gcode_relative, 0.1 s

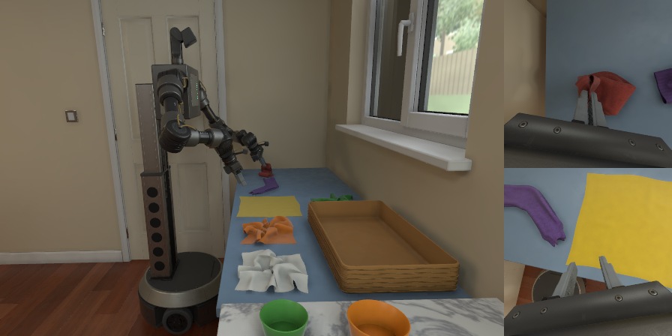R 388 -300 897, 40 16 -90, 39 -92 1, 42. L 522 213 875, 46 34 -82, -24 -84 -48, 4. Base. Camera 431 -1753 1299, 0 98 -22, 100 -1 -2

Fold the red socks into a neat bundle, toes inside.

T2 G91 G1 X-0.8 Y-4.3 Z-6.0 A2.3 B-0.8 C-0.7 S0.0
